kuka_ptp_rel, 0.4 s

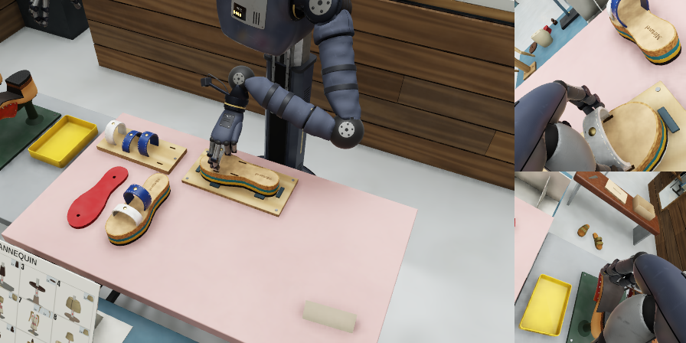R joints 3 109 11 116 95 -61 32, 469 -392 1203, 0 0 -100, 100 0 0, 96, tips 15 -12 123, 21 106 124, 4 106 125, -13 107 122, -28 104 102. L joints 35 37 -67 132 9 -105 83, 405 123 912, 1 1 -100, -97 -23 -1, 72, tips 15 -5 125, 24 -92 126, 7 -93 125, -10 -40 59, -19 -34 60. Torso joints 756. Base. Camera 1163 813 1919, -55 -41 -73, -60 80 1

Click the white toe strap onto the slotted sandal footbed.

L: PTP_REL {A1 -0.21, A2 -0.15, A3 0.13, A4 -0.37, A5 0.29, A6 0.36, A7 0.05}
L: GRIP(57.3)
